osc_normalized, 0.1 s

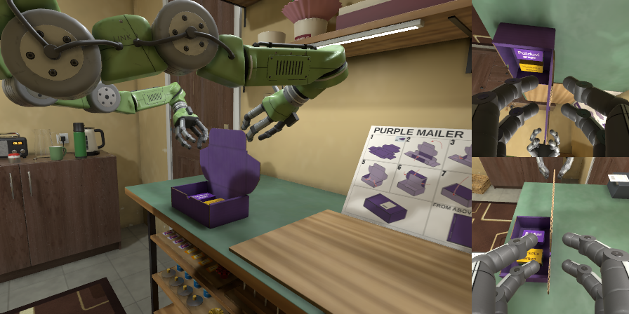R 620 -123 1091, -4 81 -58, 100 6 2, 28, tips 19 -22 147, 18 22 147, -18 22 146, -18 -22 146. L 616 174 1034, -2 -69 -72, 100 4 -6, 27, tips 19 22 146, 18 -22 146, -18 -22 147, -18 22 147. Base. Camera 115 -653 1136, 63 76 -16, 77 -64 1

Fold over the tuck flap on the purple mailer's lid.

[0.003, 0.000, 0.001, 0.004, 0.013, -0.022, 0.56, 0.000, 0.000, 0.000, 0.000, 0.000, 0.000, 0.000, 0.000, 0.000, 0.000, 0.000, 0.000, 0.010, -0.010, 0.008, -0.005, 0.000, -0.012, 0.57, 0.000, 0.000, 0.000, 0.000, 0.000, 0.000, 0.000, 0.000, 0.000, 0.000, 0.000, 0.000, 0.000, 0.000, 0.000]
